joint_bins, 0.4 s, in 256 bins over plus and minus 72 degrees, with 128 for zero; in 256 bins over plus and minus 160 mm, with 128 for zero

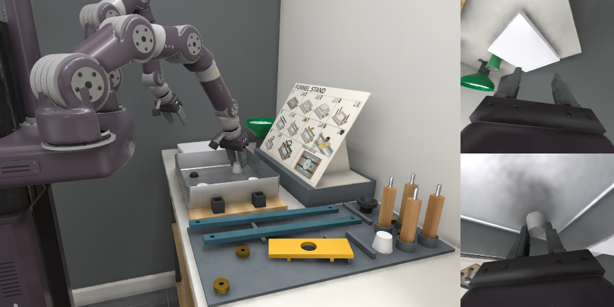R joints -40 59 20 62 0 19 1, 499 182 52, 26 22 -94, -64 77 0, 34. L joints 45 12 31 131 1 -29 0, 312 447 169, 40 42 -82, -72 69 0, 62. Torso joints 767. Base. Camera 192 -804 406, 26 92 -30, 96 -27 -1

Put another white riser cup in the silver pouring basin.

128 128 128 128 128 128 128 132 128 128 128 128 128 128 128 168 128 128 128 128
